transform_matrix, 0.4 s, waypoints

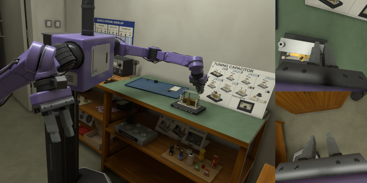R 303 -551 200, 39 -14 -91, -33 -95 1, 31. L 641 329 131, 26 48 -84, 92 -38 7, 13. Base. Camera 622 -971 511, -27 91 -32, 95 31 9
right matrix: 0.859 -0.326 0.394 0.303 -0.293 -0.945 -0.144 -0.551 0.419 0.008 -0.908 0.200; gripper: 0.031
left matrix: 0.286 0.923 0.259 0.641 0.792 -0.380 0.478 0.329 0.539 0.068 -0.839 0.131; gripper: 0.013
base: 0.000 0.000 0.000

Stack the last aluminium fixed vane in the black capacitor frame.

right matrix: 0.859 -0.324 0.396 0.302 -0.293 -0.946 -0.140 -0.552 0.420 0.005 -0.907 0.200
left matrix: 0.279 0.926 0.254 0.641 0.794 -0.371 0.481 0.329 0.540 0.067 -0.839 0.119; gripper: 0.000
base: 0.000 0.000 0.001
